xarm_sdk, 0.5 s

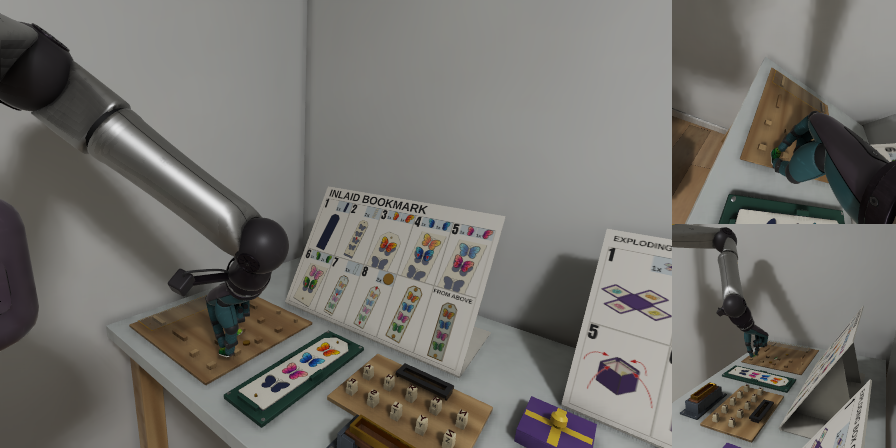R 497 16 47, 1 -2 -100, 58 81 -1, 4, tips 15 32 125, 16 60 126, 6 44 68, -10 41 60, -22 41 55. Base. Camera -6 -306 423, 93 25 -26, 27 -96 4
arm.set_servo_cartesian([497.2, 16.4, 46.8, -179.5, 1.3, 144.4])
arm.set_gripper_position(40)
arm.move_thumb(14.7, 32.5, 124.6)
arm.move_index(15.7, 60.2, 125.6)
arm.move_middle(6.3, 43.8, 68.1)
arm.move_ring(-10.3, 40.8, 60.1)
arm.move_little(-21.9, 40.6, 54.9)
base.move(0.0, 0.0, 0.0)

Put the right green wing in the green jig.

arm.set_servo_cartesian([489.6, -14.6, 47.0, -178.8, 2.9, 118.2])
arm.set_gripper_position(0)
arm.move_thumb(15.1, 38.9, 123.0)
arm.move_index(15.8, 54.1, 124.1)
arm.move_middle(6.3, 43.7, 68.3)
arm.move_ring(-10.4, 41.0, 59.9)
arm.move_little(-21.5, 40.5, 55.1)
base.move(-0.1, 0.3, 0.0)
